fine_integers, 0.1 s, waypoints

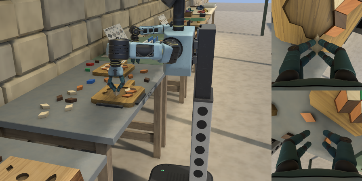R 393 -389 114, 0 0 -100, 45 -89 0, 31, tips 19 -24 131, 19 23 131, -19 24 131, -19 -24 131. L 380 139 92, 0 1 -100, -98 -20 0, 5, tips 19 12 130, 19 -10 130, -19 -11 130, -19 12 130. Base. Camera -93 1655 672, 22 -91 -35, -97 -23 -1
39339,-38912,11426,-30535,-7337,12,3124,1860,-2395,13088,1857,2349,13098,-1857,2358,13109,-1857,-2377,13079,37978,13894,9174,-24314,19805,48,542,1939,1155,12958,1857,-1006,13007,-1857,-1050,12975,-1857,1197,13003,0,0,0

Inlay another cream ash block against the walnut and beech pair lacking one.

39284,-38957,11498,-30548,-7208,-41,3191,1842,-2356,13085,1857,2368,13082,-1857,2374,13088,-1857,-2387,13073,36160,7858,8127,-21610,22816,1,0,1896,331,12589,1857,591,12209,-1857,389,12312,-1857,-402,12255,-2,2,0
